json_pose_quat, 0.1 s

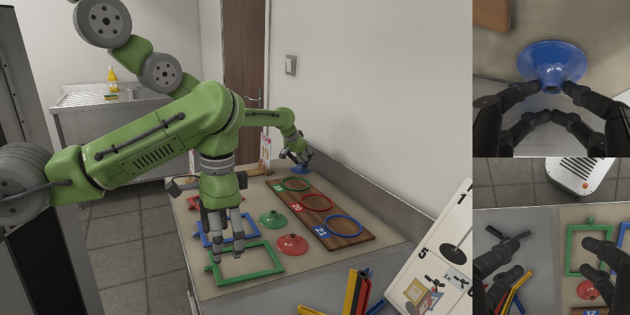R 407 -22 174, 0 0 -100, -50 87 0, 71, tips 18 -44 147, 18 44 146, -18 43 146, -18 -44 146. L 566 688 40, 35 44 -83, -78 62 0, 23, tips 18 20 146, 18 -19 146, -18 -6 141, -18 6 141. Base. Camera 540 -463 541, -20 90 -40, 98 21 -2
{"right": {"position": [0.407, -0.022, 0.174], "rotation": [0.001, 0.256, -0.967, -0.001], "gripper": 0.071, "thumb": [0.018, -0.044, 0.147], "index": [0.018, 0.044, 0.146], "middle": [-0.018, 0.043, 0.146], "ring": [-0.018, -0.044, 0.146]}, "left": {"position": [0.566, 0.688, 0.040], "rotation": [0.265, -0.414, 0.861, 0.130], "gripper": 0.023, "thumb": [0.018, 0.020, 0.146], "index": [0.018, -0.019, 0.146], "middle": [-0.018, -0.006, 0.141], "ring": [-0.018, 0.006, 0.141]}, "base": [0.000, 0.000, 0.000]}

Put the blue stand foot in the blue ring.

{"right": {"gripper": 0.072, "thumb": [0.018, -0.044, 0.146], "middle": [-0.018, 0.044, 0.146]}, "left": {"position": [0.566, 0.689, 0.043], "gripper": 0.007, "thumb": [0.018, 0.003, 0.140], "index": [0.018, 0.004, 0.137], "middle": [-0.018, 0.003, 0.138], "ring": [-0.018, -0.003, 0.138]}}
